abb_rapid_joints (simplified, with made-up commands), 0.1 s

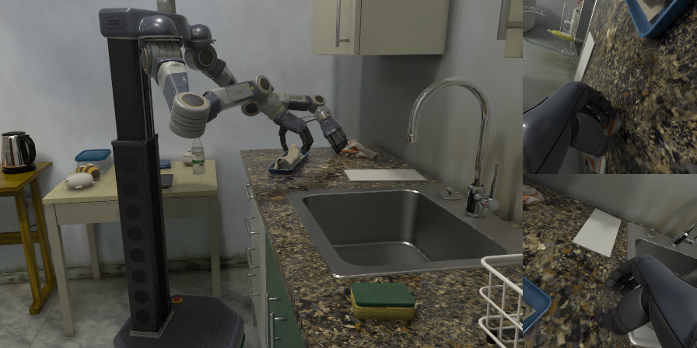R joints 53 63 -95 114 38 -66 67, 470 -95 1032, -1 26 -96, 100 4 0, 42, tips 15 18 124, 21 75 125, 4 76 125, -13 76 122, -28 77 109. L joints 41 53 -35 35 77 -76 -126, 626 354 926, 48 -3 -88, -8 99 -8, 25, tips 14 -27 125, 21 -67 125, 4 -66 126, -13 -67 122, -28 -69 109. Torso joints 699. Base. Camera 554 -1472 1334, -14 95 -27, 99 14 -1
T_ROB_R: MoveAbsJ [53.0,63.3,-94.7,113.9,37.8,-66.1,67.2], v10, fine, tool0;
T_ROB_R: g_MoveTo 42.0;
T_ROB_R: Set_thumb [14.9,18.4,124.5];
T_ROB_R: Set_index [20.9,75.0,125.4];
T_ROB_R: Set_middle [3.6,75.8,125.0];
T_ROB_R: Set_ring [-12.7,75.8,122.0];
T_ROB_R: Set_little [-27.9,77.4,109.2];
T_ROB_L: MoveAbsJ [41.1,53.3,-34.9,34.5,77.0,-75.7,-125.6], v10, fine, tool0;
T_ROB_L: g_MoveTo 25.0;
T_ROB_L: Set_thumb [14.2,-26.6,124.5];
T_ROB_L: Set_index [20.7,-67.0,125.4];
T_ROB_L: Set_middle [4.0,-66.3,125.6];
T_ROB_L: Set_ring [-12.6,-66.7,122.1];
T_ROB_L: Set_little [-28.0,-68.9,109.0];
Set_torso [698.7];
Set_base [0.0,0.0,0.0];

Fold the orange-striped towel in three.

T_ROB_R: MoveAbsJ [53.0,63.3,-94.6,113.9,37.8,-66.0,67.2], v10, fine, tool0;
T_ROB_R: g_MoveTo 42.1;
T_ROB_R: Set_thumb [15.0,18.9,124.5];
T_ROB_R: Set_index [20.9,75.1,125.4];
T_ROB_R: Set_middle [3.6,75.8,124.9];
T_ROB_R: Set_ring [-12.6,75.8,122.0];
T_ROB_R: Set_little [-27.9,77.6,109.2];
T_ROB_L: MoveAbsJ [41.1,52.6,-35.1,35.6,76.7,-75.5,-124.9], v50, fine, tool0;
T_ROB_L: g_MoveTo 16.2;
T_ROB_L: Set_thumb [15.2,-31.6,124.5];
T_ROB_L: Set_index [20.6,-62.0,125.4];
T_ROB_L: Set_middle [4.0,-61.3,125.6];
T_ROB_L: Set_ring [-12.6,-61.7,122.1];
T_ROB_L: Set_little [-27.0,-64.0,109.0];
